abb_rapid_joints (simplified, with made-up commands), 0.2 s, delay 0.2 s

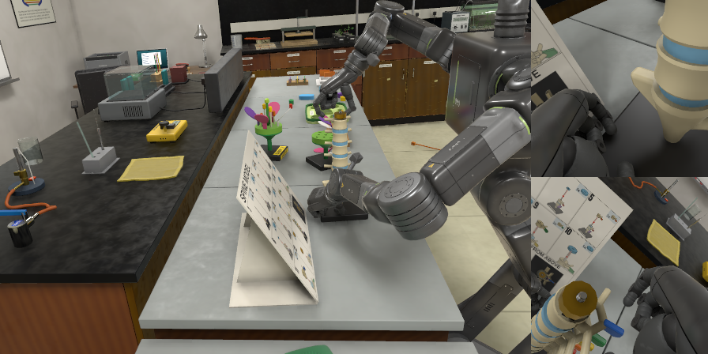R joints 122 56 -113 138 68 -71 80, 372 -173 278, 0 0 -100, 99 11 0, 36, tips 15 12 112, 15 82 113, 6 44 74, -10 41 65, -21 39 59. L joints 58 28 -93 98 44 -32 64, 392 -67 17, -25 -43 -87, -86 50 0, 20, tips 18 -23 106, 17 -71 107, 6 -43 68, -10 -41 60, -22 -40 55. Torso joints 388. Base. Camera 443 1063 638, 11 -91 -40, -99 -9 -7
T_ROB_R: MoveAbsJ [122.2,56.1,-112.6,137.7,68.4,-70.7,79.7], v10, fine, tool0;
T_ROB_R: g_MoveTo 35.9;
T_ROB_R: Set_thumb [15.0,11.7,111.6];
T_ROB_R: Set_index [14.9,81.6,112.6];
T_ROB_R: Set_middle [6.4,43.6,74.0];
T_ROB_R: Set_ring [-9.9,40.7,65.4];
T_ROB_R: Set_little [-21.4,38.9,59.4];
T_ROB_L: MoveAbsJ [58.0,27.8,-93.4,97.9,43.6,-32.0,64.3], v10, fine, tool0;
T_ROB_L: g_MoveTo 19.5;
T_ROB_L: Set_thumb [18.2,-22.8,105.7];
T_ROB_L: Set_index [17.0,-71.2,106.5];
T_ROB_L: Set_middle [6.3,-43.4,67.7];
T_ROB_L: Set_ring [-10.3,-41.1,60.4];
T_ROB_L: Set_little [-21.7,-39.9,54.6];
Set_torso [387.7];
Set_base [0.0,0.0,0.0];

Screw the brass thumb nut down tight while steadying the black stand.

T_ROB_R: MoveAbsJ [125.1,63.1,-109.8,127.3,84.9,-61.9,43.5], v300, fine, tool0;
T_ROB_R: g_MoveTo 36.3;
T_ROB_R: Set_thumb [14.9,11.5,111.6];
T_ROB_R: Set_index [14.6,81.7,113.0];
T_ROB_R: Set_middle [6.4,43.5,73.4];
T_ROB_R: Set_ring [-9.9,39.9,66.0];
T_ROB_R: Set_little [-20.7,39.0,59.3];
T_ROB_L: MoveAbsJ [66.7,36.7,-96.4,104.2,54.7,-30.2,59.3], v300, fine, tool0;
T_ROB_L: g_MoveTo 24.1;
T_ROB_L: Set_thumb [16.0,-20.3,105.9];
T_ROB_L: Set_index [16.6,-74.6,107.1];
T_ROB_L: Set_middle [6.3,-43.4,73.8];
T_ROB_L: Set_ring [-10.1,-40.1,65.1];
T_ROB_L: Set_little [-20.8,-38.7,59.3];
Set_torso [386.6];
